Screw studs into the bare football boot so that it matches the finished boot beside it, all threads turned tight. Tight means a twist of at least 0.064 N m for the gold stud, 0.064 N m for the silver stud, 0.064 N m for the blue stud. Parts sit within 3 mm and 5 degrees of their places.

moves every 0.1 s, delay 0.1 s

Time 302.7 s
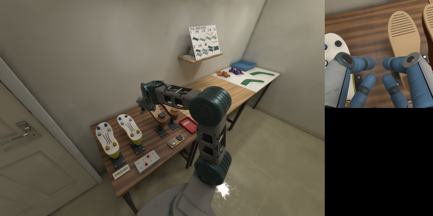C540 R472626401478583552588540474025t500478657i522500657m500522657r479500657e536557318

R501500500500501500500 B485501428
B484501425
B484501422
B483501420
B483502417
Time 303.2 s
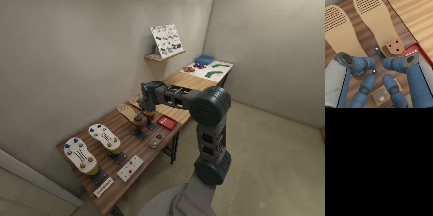C540 R472626401478583552588540473025t500478657i522500657m500522657r479500657e536557318

B482502416
B482502416
B482502417
B483502417
B483502419
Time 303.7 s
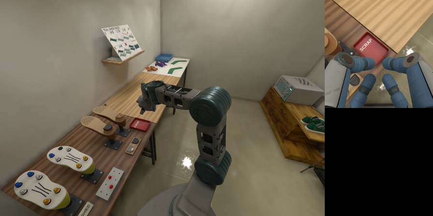C540 R472626401478583552588540473025t500478657i522500657m500522657r479500657e536557318

B483502421
B483502423
B484502426
B485502430
B486501434
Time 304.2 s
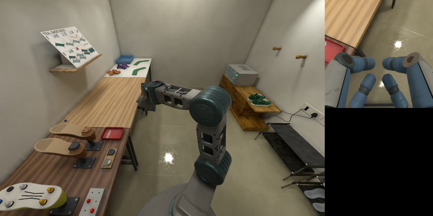C540 R472626401478583552588540473025t500478657i522500657m500522657r479500657e535557318

B487501438
B488501442
B489501446
B490501453
R499500499 B492501459
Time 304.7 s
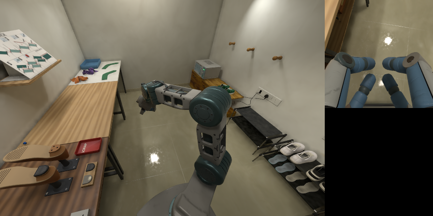C540 R472626401478583552588540473025t500478657i522500657m500522657r479500657e536557318

B493501465
B494501471
R499500500 B496501479
B498501486
R498500500500499500500 B499501492
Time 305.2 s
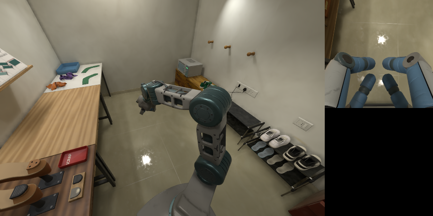C540 R472626401478583552588540473025t500478657i522500657m500522657r479500657e535557318

B501501497
B507501500
B514501500
B522501497
B528501494
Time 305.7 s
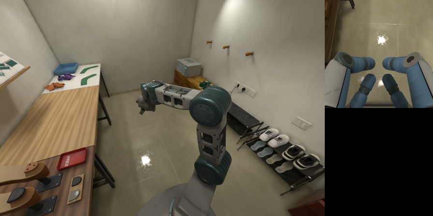C540 R472626401478582552588540474025t500478657i522500657m500522657r479500657e536556318

B534500492
B541500492
B547500492
B552500493
B556499493
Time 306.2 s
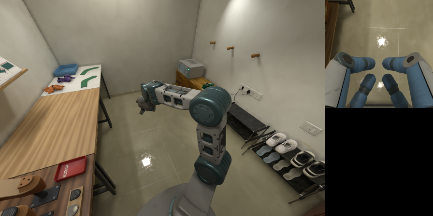C540 R472626401478582552588540474025t500478657i522500657m500522657r479500657e536556318

B560499494
B564499495
B567499496
B570498496
B571498497
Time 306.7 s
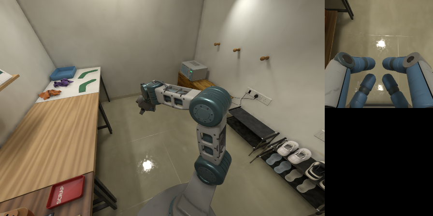C540 R472626401478582552588540474025t500478657i522500657m500522657r479500657e536556318

B572499499
B572499502
R500500500 B572499501
B570499501
B568499501
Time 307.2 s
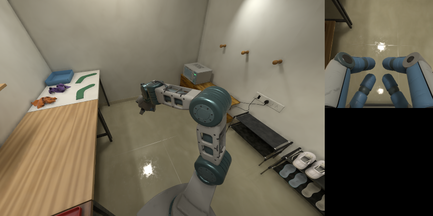C540 R472626401478583552588540474025t500478657i522500657m500522657r479500657e536556318

B566499502
B563499502
B559499503
B555499503
B550500502
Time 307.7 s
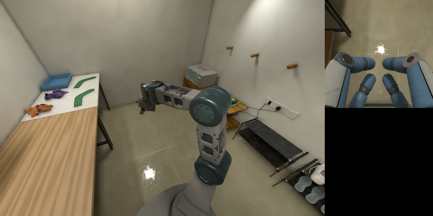C540 R472626401478583552588540474025t500478657i522500657m500522657r479500657e536556317

B544500502
B538500501
B531500500
B525500500
B518500500
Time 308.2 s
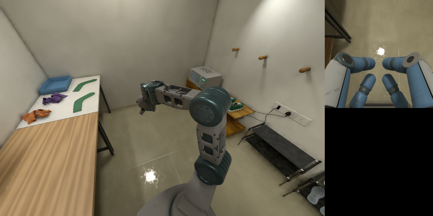C540 R472626401478583552588540474025t500478657i522500657m500522657r479500657e536556317

B512500500
hold
B501500503
B501500509
B503500517
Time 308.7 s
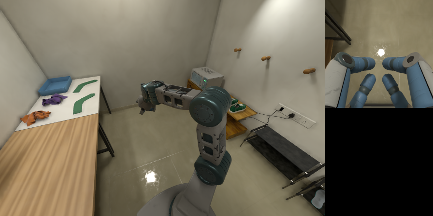C540 R472626401478583552588540474025t500478657i522500657m500522657r479500657e536557318

B505500524
R499500500 B506500531
B507500538
R499500500 B508500544
B509500550
